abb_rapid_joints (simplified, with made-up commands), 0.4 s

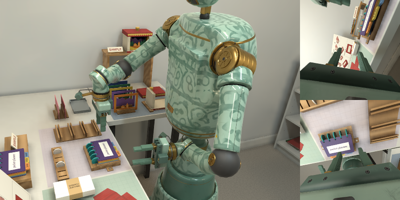R joints 53 8 -59 90 98 -137 -70, 442 -21 919, 0 0 -100, 8 -100 0, 50. L joints 29 38 -104 108 -36 -113 -119, 341 152 874, 100 -4 0, 0 -1 -100, 50. Torso joints 377. Base. Camera 628 980 1546, -33 -83 -44, -94 33 8
T_ROB_R: MoveAbsJ [53.5,8.4,-59.2,90.3,98.1,-136.8,-69.8], v10, fine, tool0;
T_ROB_R: g_MoveTo 50.4;
T_ROB_L: MoveAbsJ [28.5,38.4,-104.4,108.1,-36.4,-113.5,-118.7], v10, fine, tool0;
T_ROB_L: g_MoveTo 50.3;
Set_torso [376.7];
Set_base [0.0,0.0,0.0];

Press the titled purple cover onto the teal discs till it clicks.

T_ROB_R: MoveAbsJ [58.5,15.6,-59.4,95.6,108.9,-140.5,-66.2], v150, fine, tool0;
